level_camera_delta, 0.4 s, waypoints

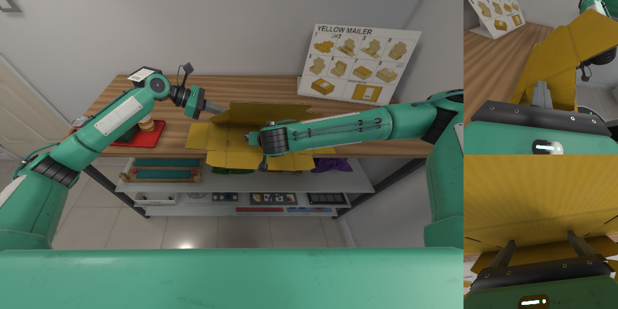R 112 477 456, -1 70 72, -100 0 -2, 110. L -33 366 472, 90 43 2, 2 0 -100, 0. Base. Head 0 52. Camera 1355, 0 79 61, 100 0 0

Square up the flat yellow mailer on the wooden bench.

R501507500497500500500 L498486586499501500501 B500500500 E500500
